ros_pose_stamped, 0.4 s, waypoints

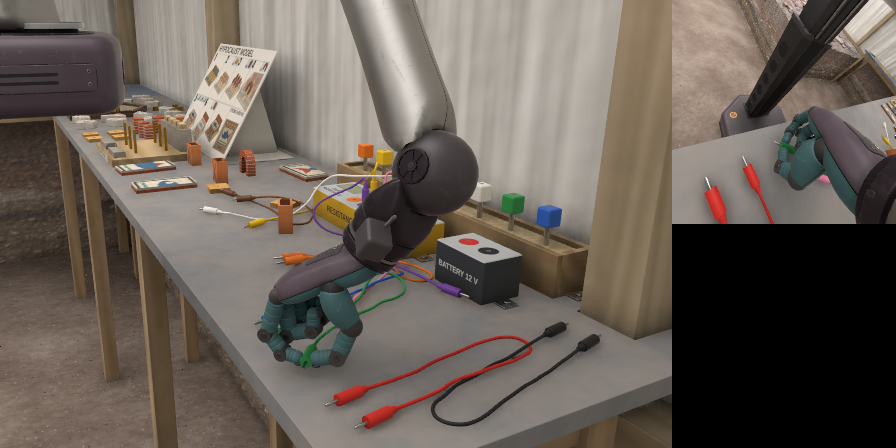R 267 -294 11, -4 -3 -100, -70 71 0, 0, tips 18 36 105, 19 56 107, 7 44 63, -10 42 57, -22 41 51. Base. Camera 28 -824 352, 43 85 -31, 89 -45 1
pose: {position: {x: 0.2671, y: -0.2944, z: 0.0112}, orientation: {x: 0.379, y: -0.925, z: 0.009, w: 0.023}}
gripper: {position: 0.0000}
thumb: {thumb_x: 0.0178, thumb_y: 0.0356, thumb_z: 0.1055}
index: {index_x: 0.0195, index_y: 0.0565, index_z: 0.1073}
middle: {middle_x: 0.0068, middle_y: 0.0444, middle_z: 0.0635}
ring: {ring_x: -0.0100, ring_y: 0.0418, ring_z: 0.0566}
little: {little_x: -0.0217, little_y: 0.0413, little_z: 0.0514}
base: {forward: 0.0000, left: 0.0000, turn_left: 0.000}

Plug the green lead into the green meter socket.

pose: {position: {x: 0.2646, y: -0.2996, z: -0.0032}, orientation: {x: 0.393, y: -0.919, z: 0.012, w: 0.026}}
thumb: {thumb_x: 0.0189, thumb_y: 0.0451, thumb_z: 0.1008}
index: {index_x: 0.0207, index_y: 0.0469, index_z: 0.1023}
middle: {middle_x: 0.0068, middle_y: 0.0448, middle_z: 0.0627}
ring: {ring_x: -0.0101, ring_y: 0.0419, ring_z: 0.0565}
little: {little_x: -0.0215, little_y: 0.0416, little_z: 0.0505}
base: {forward: -0.0001, left: 0.0001, turn_left: 0.000}
